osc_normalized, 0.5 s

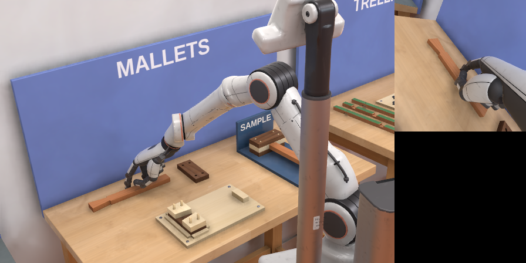R 640 397 15, 0 0 -100, 70 72 0, 0, tips 46 111 134, 41 156 172, 8 57 91, -14 53 83, -31 53 77. Base. Camera -842 553 973, 87 -19 -45, -24 -97 -6

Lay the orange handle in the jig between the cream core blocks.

[-0.003, -0.003, 0.080, 0.000, 0.000, 0.000, 1.00, 0.000, 0.000, 0.000, 0.000, 0.000, 0.000, 0.000, 0.000, 0.000, 0.000, 0.000, 0.000, 0.000, 0.000, 0.000, 0.000, 0.000, 0.000]
